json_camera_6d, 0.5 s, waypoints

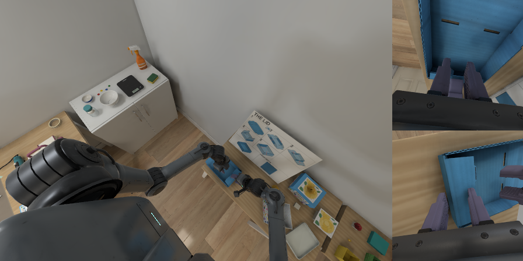R 250 309 837, -25 14 96, -66 -75 -6, 35. L 182 251 846, 32 63 71, 71 -66 26, 26. Base. Camera 936, 0 -40 -92
{"right": {"position": [0.250, 0.309, 0.837], "rotation": [-0.711, 0.646, -0.277, -0.657, -0.751, -0.064], "gripper": 0.035}, "left": {"position": [0.182, 0.251, 0.846], "rotation": [-0.628, -0.420, 0.655, 0.709, -0.656, 0.259], "gripper": 0.026}, "base": [0.000, 0.000, 0.000]}

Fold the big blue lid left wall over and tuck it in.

{"right": {"position": [0.249, 0.312, 0.839], "rotation": [-0.709, 0.646, -0.282, -0.660, -0.749, -0.059], "gripper": 0.035}, "left": {"position": [0.240, 0.210, 0.884], "rotation": [-0.637, -0.414, 0.650, 0.711, -0.642, 0.287], "gripper": 0.026}, "base": [0.000, 0.000, 0.000]}
